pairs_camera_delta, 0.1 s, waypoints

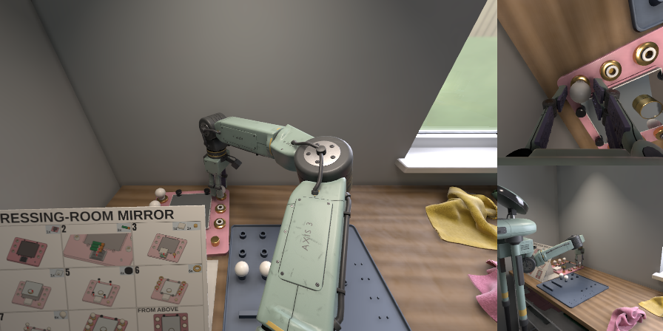R -104 83 740, 0 82 57, -39 52 -76, 44. Base. Camera 549, 0 -83 -56

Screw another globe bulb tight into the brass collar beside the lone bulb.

position x=+1 y=-19 z=-15 rotation rx=+0.0 ry=-0.2 rz=-0.1 | base forward=+1 left=-1 turn_left=+0.1
